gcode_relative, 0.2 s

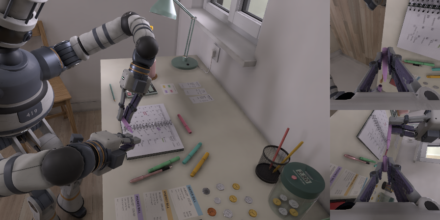R 542 12 189, -8 86 -50, 1 50 87, 11. L 429 119 163, -9 -45 -89, 53 74 -42, 13. Camera 847 -333 635, -41 70 -59, 85 53 4

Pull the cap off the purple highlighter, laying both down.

T1 G91 G1 X-21.3 Y5.6 Z-24.2 A-6.5 B-15.2 C2.6 S0.0
T2 G91 G1 X18.3 Y-0.9 Z-17.0 A6.8 B4.1 C15.2 S0.0
